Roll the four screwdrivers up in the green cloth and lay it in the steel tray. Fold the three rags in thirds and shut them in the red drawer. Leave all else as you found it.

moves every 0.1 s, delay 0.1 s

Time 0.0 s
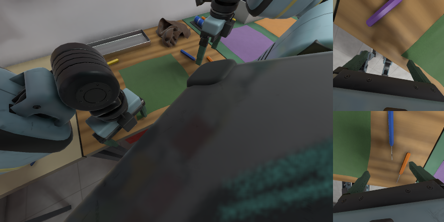C563 R541575347500600500564500577110e613538329 L472586278500600500563499578110e412541230 E449562

hold
E505490
E517465
E534432
E547405
E552396
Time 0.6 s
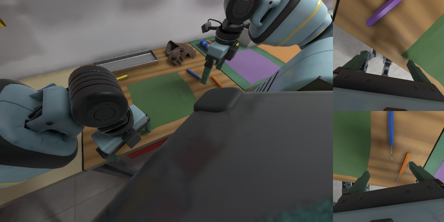C553 R550578341500600500570500571110e620541316 L476589278500600500569499572110e412544235 E454553

E546407
E532436
hold
hold
hold
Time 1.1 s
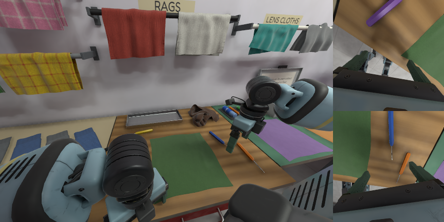C531 R571587326500600501583500556110e634549288 L485598278500600500582499557110e415553249 E465530

hold
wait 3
E512500
E538500
E573500
E605500
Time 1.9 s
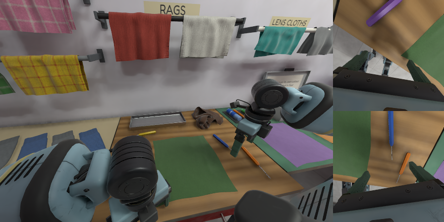C531 R576587322500600501586500552110e637550281 L488598279500600500585499553110e416553253 E468530

E628500
E637500
E631500
E611500
E579500
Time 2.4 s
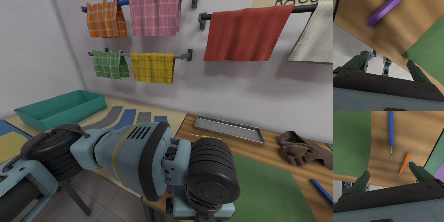C531 R617587258500600501600500491110e643550189 L521598276501600500600499492110e448553298 E504530

hold
hold
hold
hold
hold
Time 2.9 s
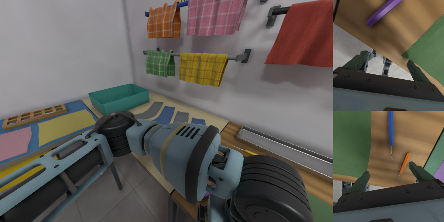C531 R621587225500600500593500464110e627550151 L533598268501600500594499465110e469553309 E520530

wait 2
E506499
E527496
E558490
E593483
E620478
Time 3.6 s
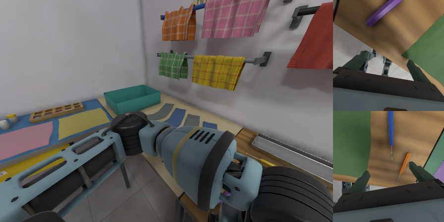C529 R619588201500600500585500447110e610550128 L541599260501600500585499448110e485554313 E531528

E635475
E635475
E621478
E593483
E557490
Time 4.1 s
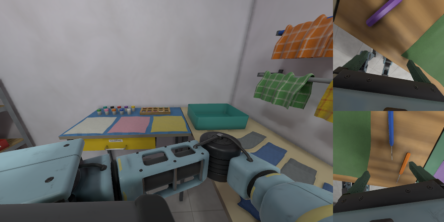C522 R581590136501600500538500407110e531553082 L552601230500600500539499408110e538556305 E567521

hold
hold
hold
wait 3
E499500
E490500
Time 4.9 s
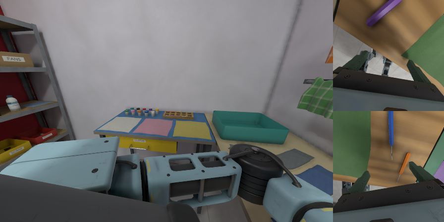C521 R568591126501600500524500403110e510554079 L552602222500600499525499403110e549557299 E575520

E473500
E450500
E425500
E401500
E379500
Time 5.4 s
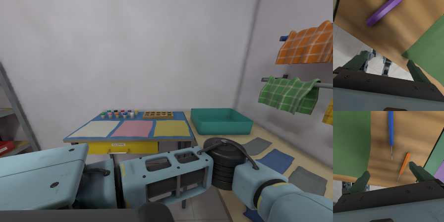C521 R589591144501600500545500411110e543554085 L552602234500600500546499411110e532557308 E562520

E360500
E344500
E332500
E323500
E318500
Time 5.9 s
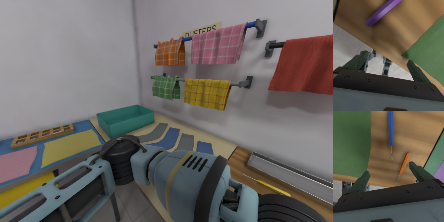C521 R621591232500600500595500469110e631554158 L531602269501600500596499471110e464557307 E517520

E317500
E320500
E328500
E339500
E355500
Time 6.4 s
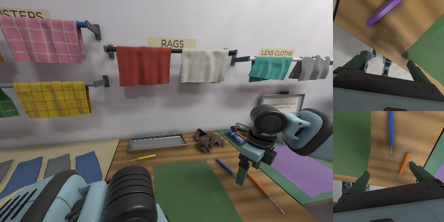C521 R565591330500600501579500561110e631554296 L482602277500600500579499562110e413557244 E462520

E373500
E395500
E419500
E444500
hold
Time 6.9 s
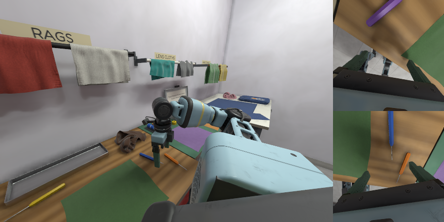C521 R490591348500600500527500596110e563554361 L456602257500600501526499597110e420557189 E425520

hold
hold
hold
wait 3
E504498
E523489
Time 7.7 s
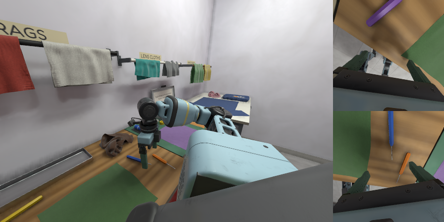C521 R484591348500600500523500597110e557554364 L454602255500600501521499598110e422557185 E422520

E554474
E588459
E613447
E622443
E613447
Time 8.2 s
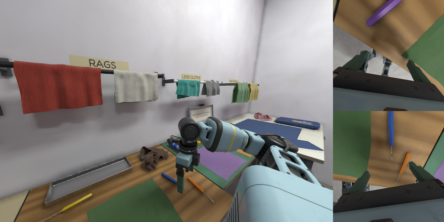C509 R538596343500600500562500578110e610558327 L471607272500600501561499579110e412562223 E447508

E587460
E552476
hold
hold
hold
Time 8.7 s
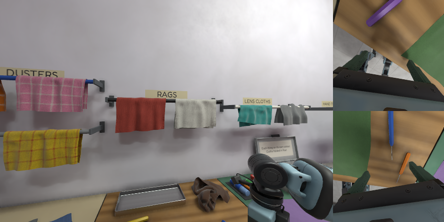C501 R570599328500600501582500557110e634561290 L485610280500600500582499558110e415565250 E465500

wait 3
R500499500 L500499500
R500495500e500500501 L500495500e501501499
R501488500e499498502 L500489500e503500498
R501482500501500500500e499492502 L500483500e504494497
R500477500e499486502 L500477500e504488497
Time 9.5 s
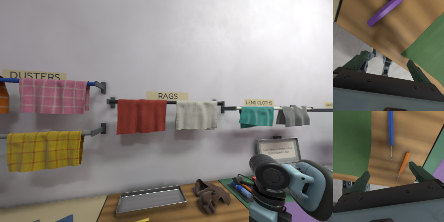C501 R570599328500600501583500556110e634564291 L485610280500600501582499557110e415567250 E465500

R500473500e498483503 L500473500e504485498
R500474500e498484504 L500474500501500500500e504486498
R500477500e498485503 L500477500e503485498
R501480500e499484501 L500481500e503485498
R501481500e499484501 L500481500e503486498
